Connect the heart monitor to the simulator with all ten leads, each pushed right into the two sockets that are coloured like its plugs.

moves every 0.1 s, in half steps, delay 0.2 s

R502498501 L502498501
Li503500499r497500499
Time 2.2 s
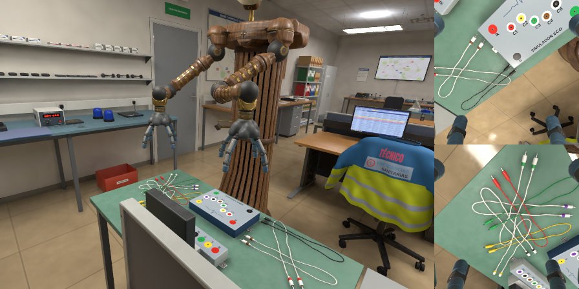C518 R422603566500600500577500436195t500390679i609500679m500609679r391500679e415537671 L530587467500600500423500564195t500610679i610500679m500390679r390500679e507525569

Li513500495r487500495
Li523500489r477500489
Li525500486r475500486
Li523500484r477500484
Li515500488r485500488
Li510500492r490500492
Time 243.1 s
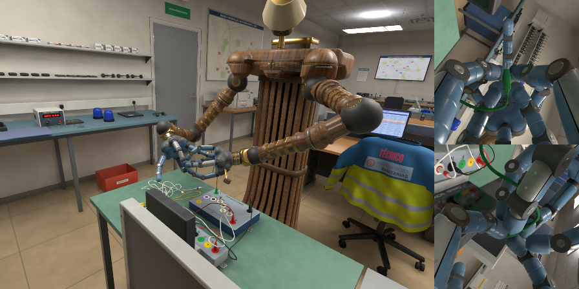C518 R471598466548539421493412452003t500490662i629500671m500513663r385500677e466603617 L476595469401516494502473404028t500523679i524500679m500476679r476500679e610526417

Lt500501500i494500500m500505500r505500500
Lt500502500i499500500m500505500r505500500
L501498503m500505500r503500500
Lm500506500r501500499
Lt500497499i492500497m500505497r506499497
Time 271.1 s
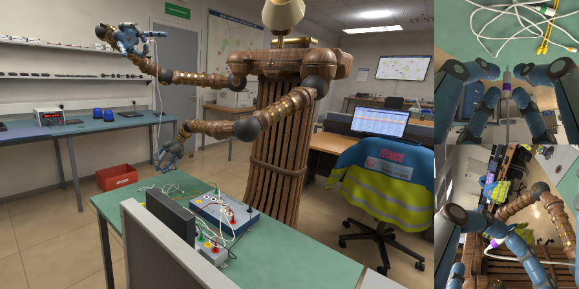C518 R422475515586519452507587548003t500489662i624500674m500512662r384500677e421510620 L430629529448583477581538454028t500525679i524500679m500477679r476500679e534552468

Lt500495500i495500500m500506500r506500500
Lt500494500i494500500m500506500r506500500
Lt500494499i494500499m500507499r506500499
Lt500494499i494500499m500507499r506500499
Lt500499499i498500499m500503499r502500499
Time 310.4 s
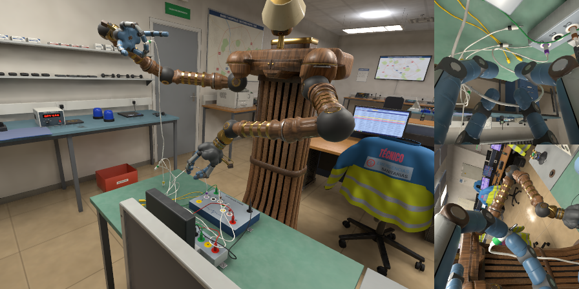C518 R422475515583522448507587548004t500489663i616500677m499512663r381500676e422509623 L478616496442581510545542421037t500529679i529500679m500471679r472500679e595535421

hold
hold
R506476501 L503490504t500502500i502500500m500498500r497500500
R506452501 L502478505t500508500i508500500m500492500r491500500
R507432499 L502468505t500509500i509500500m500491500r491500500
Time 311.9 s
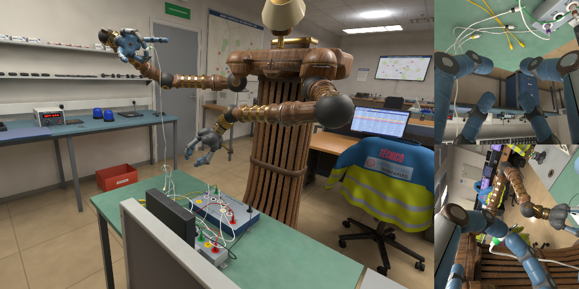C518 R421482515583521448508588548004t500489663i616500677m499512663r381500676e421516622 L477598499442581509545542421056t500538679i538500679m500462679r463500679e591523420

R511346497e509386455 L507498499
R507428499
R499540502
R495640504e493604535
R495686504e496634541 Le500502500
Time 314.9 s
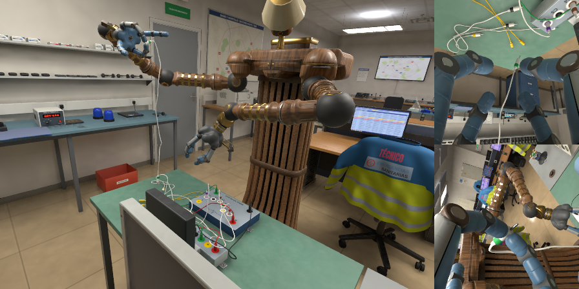C518 R422475515583522448507587548004t500489663i616499677m500512663r382500676e421512621 L478597499442581510545542421056t500538679i538500679m500462679r463500679e591523420

hold
hold
hold
hold
hold
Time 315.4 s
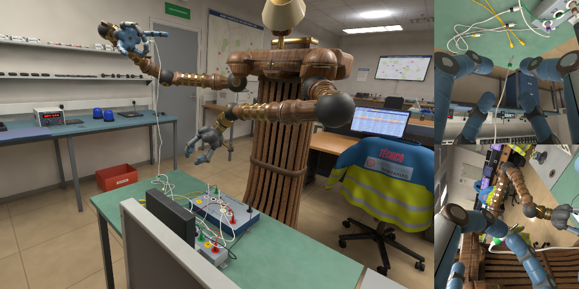C518 R422475515583522448507587548004t500489663i616499677m500512663r384500677e421512621 L478597499442581510545542421056t500538679i538500679m500462679r463500679e591523420

hold
hold
hold
hold
hold
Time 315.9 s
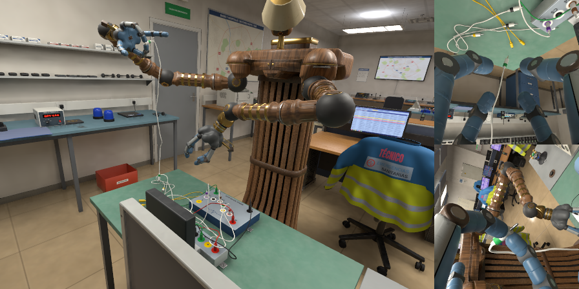C518 R422475515583522448507587548004t500489663i616499677m500512663r384500677e421512621 L478597499442581510545542421056t500538679i538500679m500462679r463500679e591523420

hold
hold
hold
hold
hold
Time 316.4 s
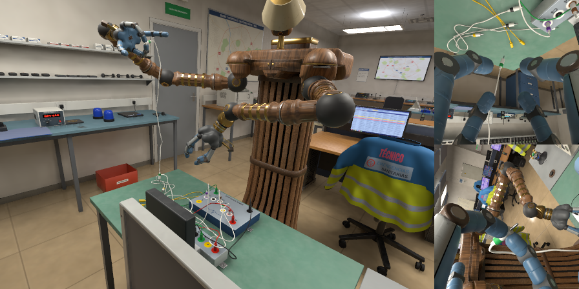C518 R422475515583522448507587548004t500489663i616499677m500512663r384500677e421512621 L478597499442581510545542421056t500538679i538500679m500462679r463500679e591523420

hold
hold
hold
hold
hold
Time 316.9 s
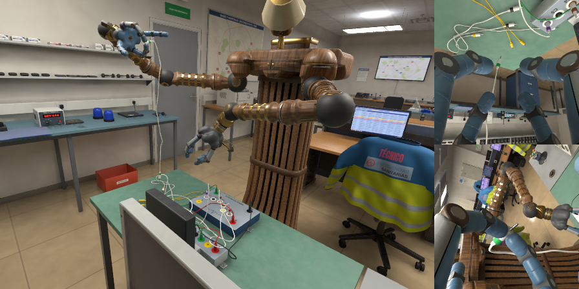C518 R422475515583522448507587548004t500489663i616499677m500512663r384500677e421512621 L478597499442581510545542421056t500538679i538500679m500462679r463500679e591523420

hold
hold
hold
hold
hold
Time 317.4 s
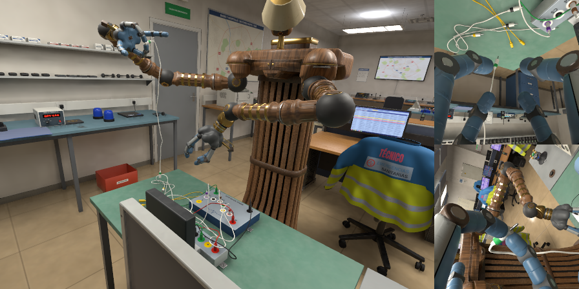C518 R422475515583522448507587548004t500489663i616499677m500512663r384500677e421512621 L478597499442581510545542421056t500538679i538500679m500462679r463500679e591523420

L494526519t500498500i497500500m500503500r503500500
L484554542t500496500i495500500m500505500r505500500
R504498502 L479570555t500496500m500505500e441560529
Rt501515487m498477480r501500500 L478574557t500496500i495500500m500506500r505500500e443564533
L479572555t500496500i495500500m500505500r505500500
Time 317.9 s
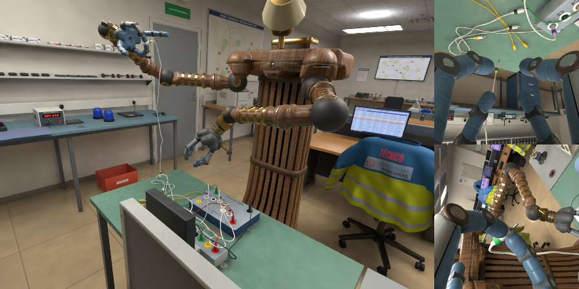C518 R422475515583522448507587548004t500489663i616499677m500512663r384500677e421512621 L475605505442581510545542421050t500535679i535500679m500465679r466500679e584532423

L483562548t500496500
L492534527t500498499i496500498m500504498r504500498
L501510510t500492496i488500494m500513494r512500494
Lt500499500i498500499m500503499r502500499
Lt500495498i493500497m500508497r507500497
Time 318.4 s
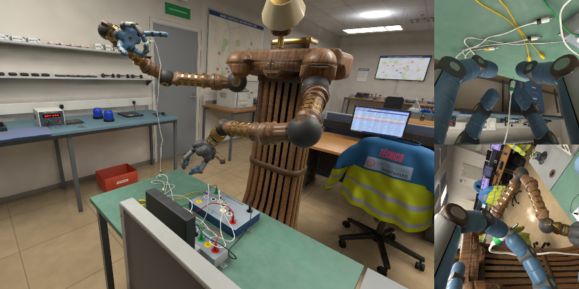C518 R422475515583522448507587548004t500489663i616499677m500512663r385500677e421512621 L470620516442581510545542421039t500530678i529500678m500472678r472500678e576544430

Lt500493497i489500495m500511495r511500495
Lt500490495i486500493m500514493r514500493
Lt500504503i508500504m500491504r492500504
Lr486500507
Lt500509505
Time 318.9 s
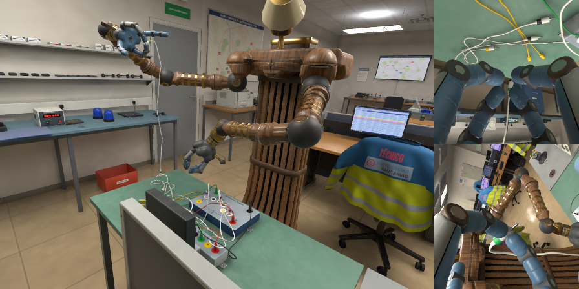C518 R422475515583522448507587548004t500489663i616499677m500512663r385500677e421512621 L470620516442581510545542421012t500519673i514500671m500487671r487500671e576544430

hold
hold
hold
hold
hold
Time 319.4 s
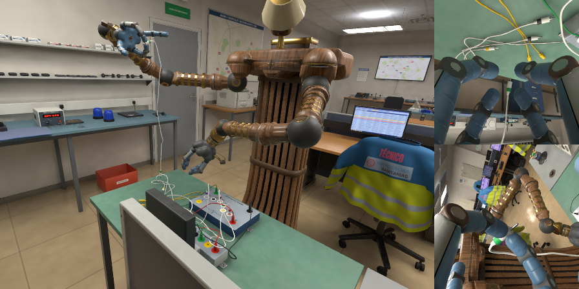C518 R422475515583522448507587548004t500489663i616499677m500512663r385500677e421512621 L470620516442581510545542421037t500529679i528500678m500472679r472500679e576544430

hold
hold
hold
hold
hold
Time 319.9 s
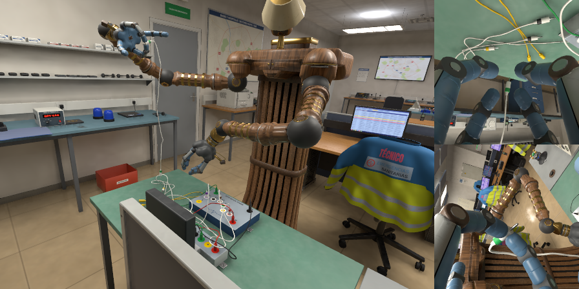C518 R422475515583522448507587548004t500489663i616499677m500512663r385500677e421512621 L470620516442581510545542421037t500529679i528500678m500472679r472500679e576544430

hold
hold
hold
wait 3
Rt501515486m497477479
hold
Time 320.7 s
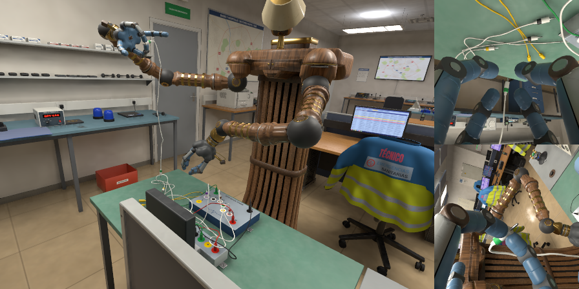C518 R422475515583522448507587548004t500489663i616499677m500512663r385500677e421512621 L470620516442581510545542421037t500529679i528500678m500472679r472500679e576544430

hold
hold
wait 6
L492506514500490500500t500502500i502500500m500498500r498500500
L479514530500480500500
L470518538498474499500m500498500
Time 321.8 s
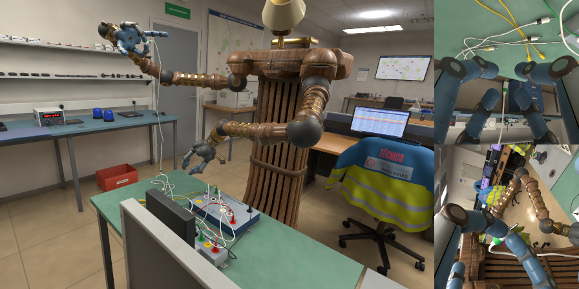C518 R422475515583522448507587548004t500489663i616499677m500512663r385500677e421512621 L470620516441581509546542422037t500529679i528500678m500472679r472500679e574546431

L466518541500470500500e437546557
L467520544499468502500e436546563
L466520541499468502500e439546567
Rt501515487 L461516534499468502500e440540568
L455514524499470502500e444530565
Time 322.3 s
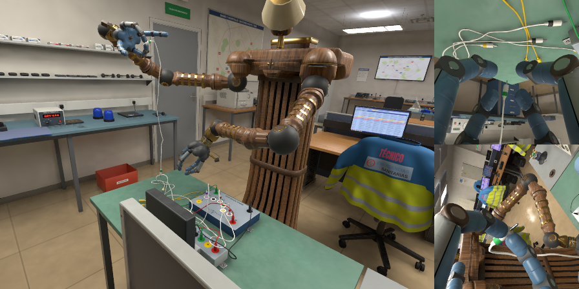C518 R422475515583522448507587548004t500489663i616499677m500512663r385500677e421512621 L461626526442581494565542436041t500531679i530500678m500470679r470500679e558558446

L456508510499472502500
L462502498499476502500
L480500496500486500500
hold
L503498499499500502500
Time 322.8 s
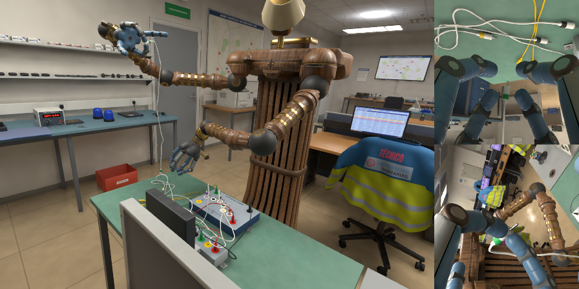C518 R422475515583522448507587548004t500489663i616499677m500512663r385500677e421512621 L449629529445581479579542454041t500531679i530500678m500470679r470500679e548564459

hold
L498498499
L480498496495500502500
L460500490488500501500
L448500483488500501500e466480525
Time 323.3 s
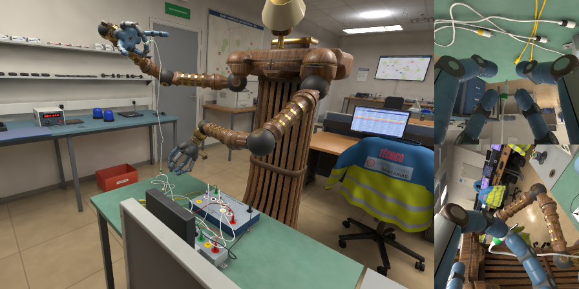C518 R422475515583522448507587548004t500489663i616499677m500512663r385500677e421512621 L448629529445581478579542454041t500531679i530500678m500470679r470500679e546563460

L443498478493500501500t500497500i498500500m500502500r503500500e472478519
L453498481t500495500i496500500m500505500r505500500
L466496486t500495500
L483496493t500495500i496500500m500505500r505500500
Lt500495500i496500500m500505500r505500500
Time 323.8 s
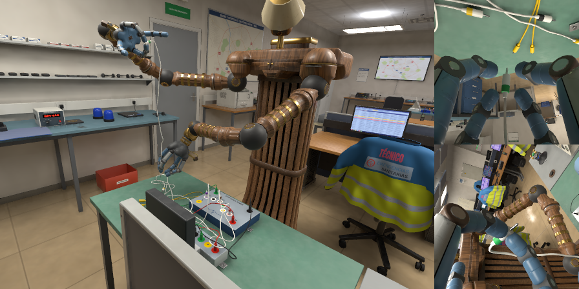C518 R422475515583522448507587548004t500489663i616499677m500512663r385500677e421512621 L434629524445579473579538452036t500527679i528500679m500472679r473500679e540559465

Lt500495500i496500500m500505500r505500500
Lt500495500i496500500m500505500r505500500
Lt500495500i496500500m500505500r505500500
Lt500495500i496500500m500505500r505500500
Lt500495500i495500500m500506500r506500500
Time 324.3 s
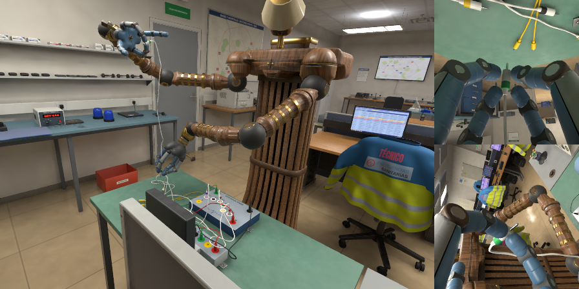C518 R422475515583522448507587548004t500489663i616499677m500512663r385500677e421512621 L432629523445579473579539452021t500520679i523500679m500479679r479500679e540559465

Rt501515487m496477479 Lt500495500i495500500m500506500r506500500
Rt501515487 Lt500495500i495500500m500506500r506500500
Rt501515487 Lt500498500i495500500r506500500
Rt501515487 Lt500500499i500500499m500501499r506500499
Rt501515487 Lt500493496i492500496m500510495r508500495
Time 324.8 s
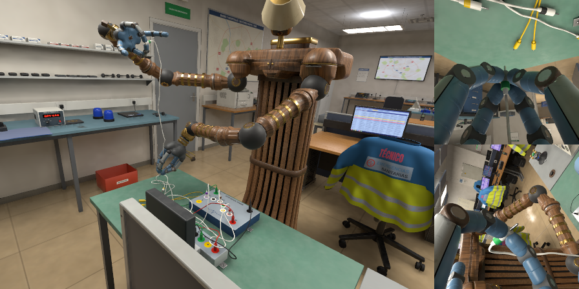C518 R422475515583522448507587548004t500489663i616499677m499512663r385500677e421512621 L432629523445579473579539452009t500514680i518500680m500485680r486500680e540559465

Rt501515487 Lt500483491i479500487m500523486r521500486
Rt501515487 Lt500476485i467500477m500534476r531500476
Rt501515487 Lt500475483i464500474m500536473r533500474
Rt501515487
Rt501515487 Lr532500476
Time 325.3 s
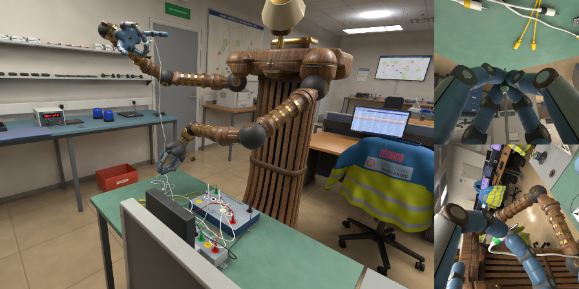C518 R422475515583522448507587548004t500489663i616499677m499512663r385500677e421512621 L432629523445579473579539452005t500511679i516500679m500487679r490500678e540559465

Rt501515487
Rt501515487
Rt501515487
Rt501515487
Rt501515487
Rt501515487
Rt501515487
Rt501515487
Rt501515487
Rt501515487
Rt501515487
R508506498t501515487 L509498496
R516538488t501515487 L535494485502502496500
R525572479t501515487 L564490471505502491500e535496456
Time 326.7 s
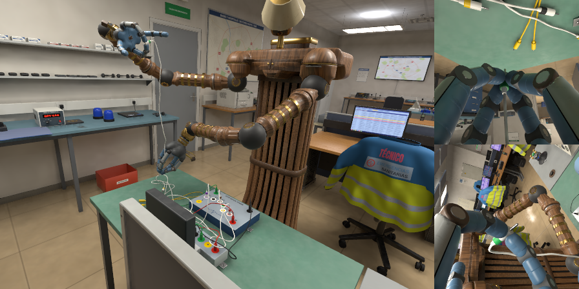C518 R422475515583522448507587548004t500489663i616499677m499512663r385500677e421512621 L433629523445579473579539452004t500511678i516500678m500487679r490500678e540559464

R530588473t501515487 L583488461507502488500t501477484i464501474m502536473r531499477e548492442
R533590472t501515487 L594488457508502486500e558494438
R532588474t501515487 L599488456508502486500e566494438
R531588476t501515487 L599488456507502483500e566492440
R529590477t501515487 L599490456507502483500e569492444
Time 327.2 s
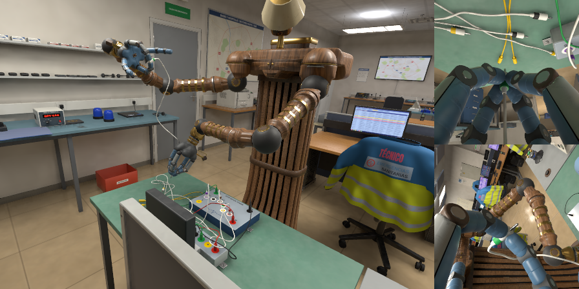C518 R429498508583522448507587548004t500489663i616499677m499512663r385500677e423529623 L455626513452585479581534452004t500511678i516500678m500487679r491500678e555558449

R529590477t501515487 L597488455507502483500e573490446
R529590475t501515487 L598488453507502483500e576486448
R530588473t501515487 L600490454509502484500e579484452
R532588474t501515487 L600490454509502484500
R532590474t501515487 L599490456507502483500
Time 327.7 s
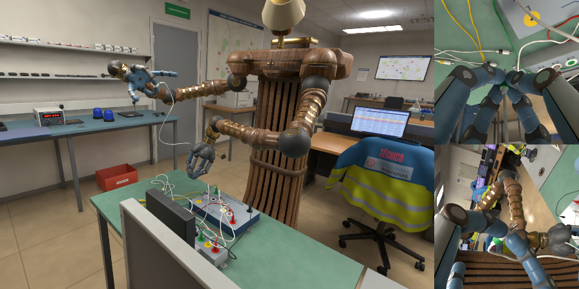C518 R436523501583521448507588548004t500489663i616499677m499512663r385500677e426545623 L481624501464592486584526452004t500511678i516500678m500487679r491500678e576555434

R529590475t501515487e516546491 L597490455507502483500t501477484i464501473r530500477
R529590475t501515487e516542491 L597498455507502483500t501477484
R529588475t501515487m500477480e518546487 L594520457509502484500t500476484i465500475m500536473r532500475
R529588475e520546484 L582544462509502484500
R529588475t501515486m503477480e520544484 L557568474
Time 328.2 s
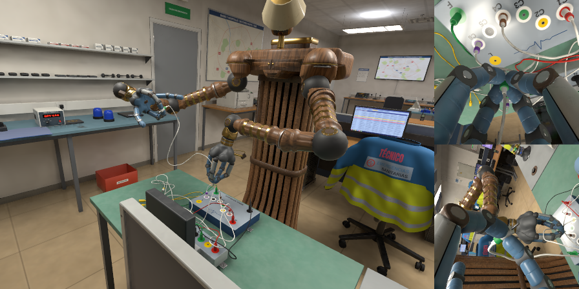C518 R444548494583521448507588548004t500489663i616499677m494512663r385500677e431559621 L507624490476597494586518451004t500511678i516500678m500487679r491500678e601552424

R529590475e521542482 L533580486
R529590475e522542480 L515572497
R529588475t501515487m504477480e520538479 L505552498
R527582476e519534481 L504526502
R522568480 L502506501
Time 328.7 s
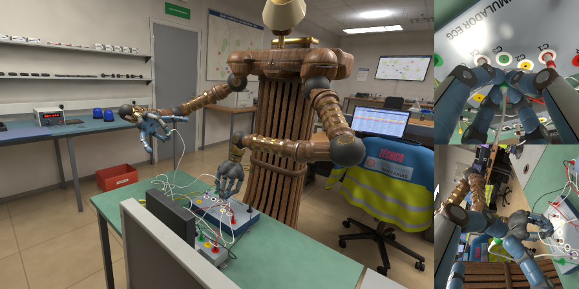C518 R451573487583521448507588548004t500489663i616499677m494512663r385500677e438572617 L516642486480598496586515451004t500511678i516500678m500487679r491500678e611558426

R515536490
Rm505477480
hold
hold
hold
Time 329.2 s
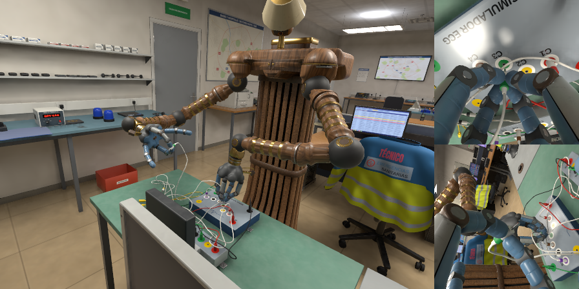C518 R454583484583522448507587548004t500489663i616499677m495512663r385500677e440576615 L516643486480598496586515451004t500511678i516500678m500487679r491500678e611559426

Rm506477480
R499498502
hold
hold
Rm507477480
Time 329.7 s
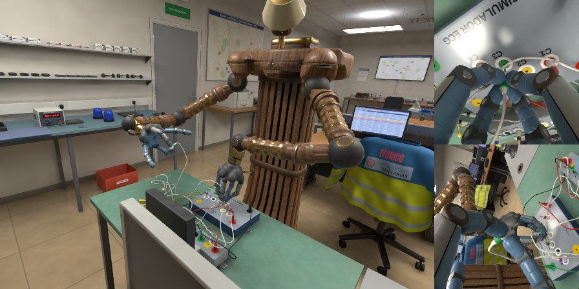C518 R454583484583522448507587548004t500489663i616499677m495512663r385500677e440576615 L516643486481598496586515451004t500511678i516500678m500487679r491500678e611559426

hold
hold
L502504501501500498500
L504510502502502496500
L503512504
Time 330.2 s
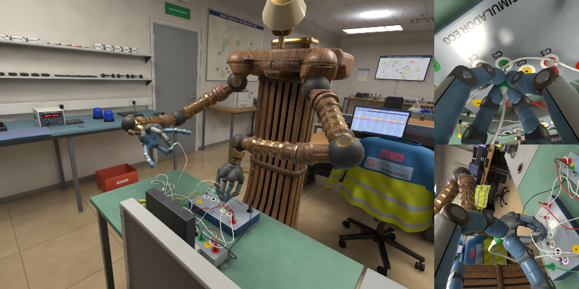C518 R454583484583522448507587548004t500489663i616499677m496512663r385500677e440576615 L516644486481598496586515451004t500511678i516500678m500487679r491500678e610559426

L502510501501500498500
Rt499515486m508477480 L502508501
L502508501
L502510501
L503512499
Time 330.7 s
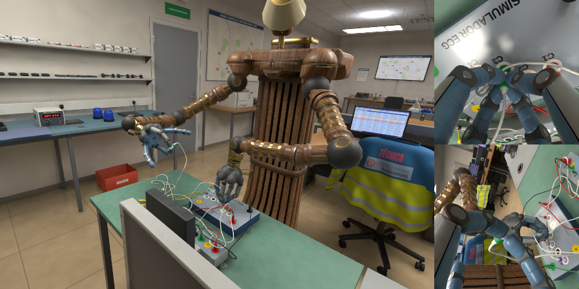C518 R454583484583522448507587548004t500489663i616499677m496512663r385500677e440576615 L516647487483598497586514451004t500511678i516500678m500487679r490500678e610560427

L503516499
L502518501
L502520501
L503524499
Rt499515487m509477480 L503520499
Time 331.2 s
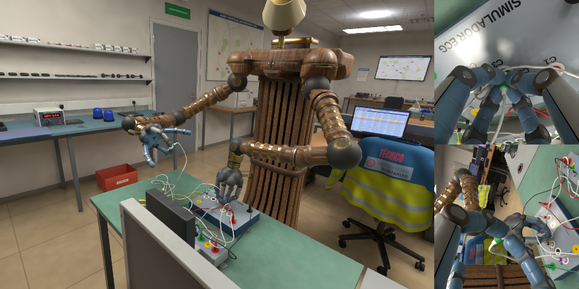C518 R454583484583522448507587548004t500489663i616499677m496512663r385500677e440575615 L516649487483598497586514451004t500511678i516499678m500487679r491500678e610561427

Rt499515487 Le495502502
Rt499515487
Rt499515487
Rt499515486m510477479
Rt499515486
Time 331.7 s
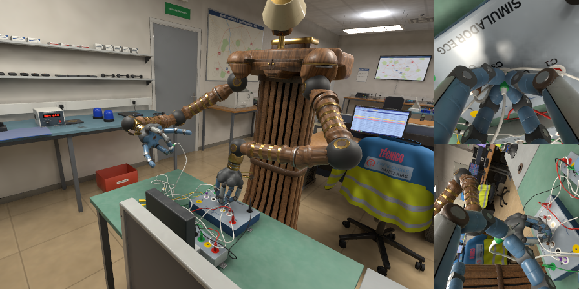C518 R454583484583522448507587548004t500489663i616499677m496512663r385500677e440575615 L516650487482598497586514451004t500511678i516499678m500487679r491500677e610561427

Rt499515486
Rt498515487
R514514487t498515487 L502516501t500480486i470501479m500531477r528500479
R532536470t498515486 L502514501t500493494i485501490m500514489r511500491
R550552454t498515486 L502512501t500507499i502501498m500496498r493500499
R559556446t498515486e518524462 L503510499t500511501i507501501m500490501r487500502
R563548443t498515486m510477479e516518458 L503504499t500513502i508501502m501489502r485500503
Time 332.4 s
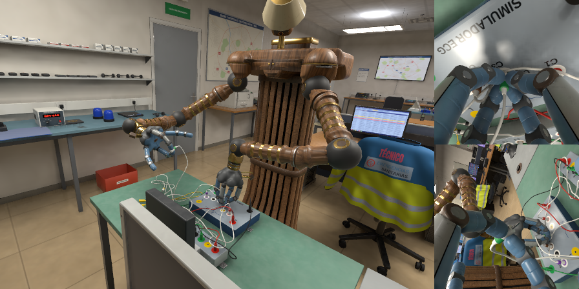C518 R458588480583522448507587548004t500489663i616499677m497512663r385500677e443579611 L516650487482598497586514451005t500512678i516499678m499487678r490500677e610561427

R561532447t498515486e515514460 L503498499t500512503i508501503m501490502
R544516460t498515486m511477479 L503488499t500512504i507499503m500497501r496500501
R520504484t498515486 L503472499t500511503i507499502m500499500
Rt498515486 L498452499t500514502i508499501m500495500r495500500
Rt498515486 L494432499500500496500t500508500i507500500m500492500r493500500
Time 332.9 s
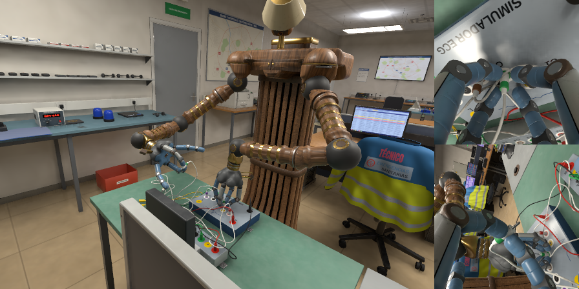C518 R472598466583522449507587548004t500489663i616499677m499512663r385500677e446583603 L516649486483598497586514451030t500526679i525500679m500476679r475500679e610560427

Rt498515486 L492416498502500488500t500502499i504500499m500493500r493500500
Rt498515486 L487408495503500481500t500497499e447440485
Rt498515486 L478404490503500481500e439436487
Rt498515486 L469406486503500481500t500499500i499500500m500501500r501500500e439440492
Rt498515486 L471426486496506491500t500499500i499500500e450450496
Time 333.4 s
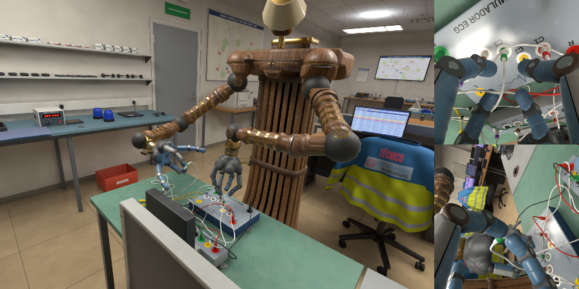C518 R472598467583522448507587548004t500489663i616499677m499512663r385500677e446583603 L514628485492600498587506451044t500533679i531500679m500469679r469500679e600547423

Rt498515486 L481456490485514506500t500495498i492500497m500508497r509500497e472460496
Rt498515486 L490476493478518515500t500497500i498500500m500502500r502500500
Rt498515486 L493480492476518519500t500496498i494500497m500507497r507500497
Rt498515486 L494480494476518519500t500492496i488500494m500512494r512500494
Rt498515486 L492480493476520519500t500500501i502500501m500498501r498500501
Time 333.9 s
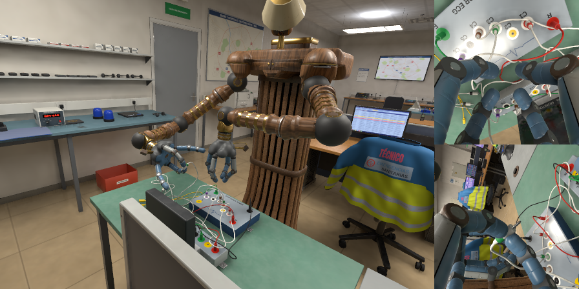C518 R472598467583522448507587548004t500489663i616499677m499512663r385500677e446583603 L507614481490599488582502443036t500529678i527500678m500473678r474500678e593536422

Rt498515486 L490480493476520519500
Rt498515486 L491480491476518519500r491500504
Rt498515486 L492480493476518519500
Rt498515486 L494482494476520519500e497472496
Rt498515486 L493482492476520519500e499474497
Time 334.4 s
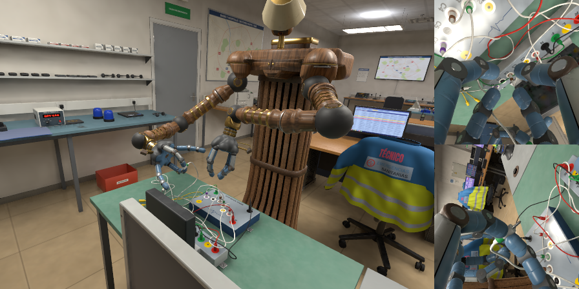C518 R472598467583522448507587548004t500489663i616499677m499512663r385500677e446583603 L504608478469591471570501428037t500528679i528500678m500472679r472500679e593530421

Rt498515486 L493482492476518519500
Rt498515486 L493482492476518519500
Rt498515486 L493480492476520519500
Rt497515486 L491480491476520519500
Rt497515486 L490482493476518519500
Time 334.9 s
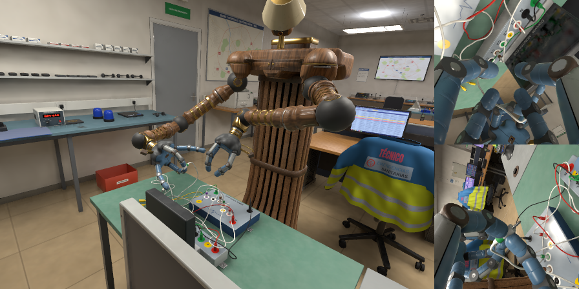C518 R472598467583522448507587548004t500489663i616499677m499512663r385500677e446583603 L501603475448575460556494417037t500528679i529500679m500471679r472500679e593524420

Rt497515486 L492484493476518519500
Rt497515486 L490482493476520519500e505484498
Rt497515486 L489482494476520519500e504482497
Rt498515486 L488482496476520519500e503488499
Rt498515486 L488484498476518519500e501494498
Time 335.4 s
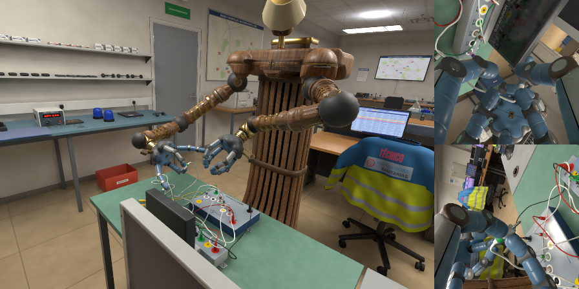C518 R472598467583522448507587548004t500489663i616499677m499512663r385500677e446583603 L497597473429555456542483411037t500528679i529500679m500471679r472500679e594521419

Rt498515486 L486484497476518519500e500494500
Rt498515486 L486488501479518518500e497496501
Rt498515486 L487492507480518516500
Rt498515486m510477479 L492494507484512512500
Rt498515486
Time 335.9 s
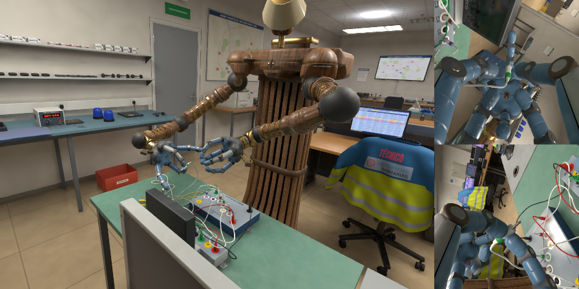C518 R472598467583522448507587548004t500489663i616499677m499512663r385500677e446583603 L492593472414533461530469410037t500528679i529500679m500471679r472500679e593519419

Rt497515486
Rt497515487m507477480 L502500501
Rt498515487
Rt498515487
Rt498515486
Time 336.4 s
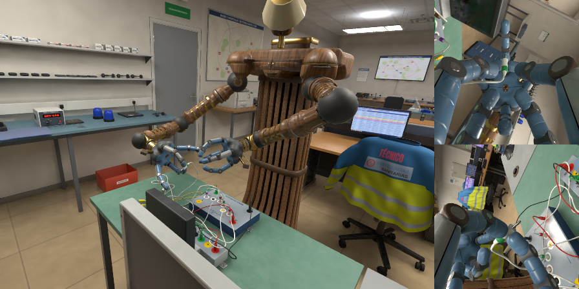C518 R472598467583522448507587548004t500489663i616499677m502512663r385500677e446583603 L491592473412527462528466410037t500528679i529500679m500471679r472500679e592520419

Rt498515486m504477480
Rt498515486 L501500503
Rt498516486
Rt498516486
Rt498516486m503477480
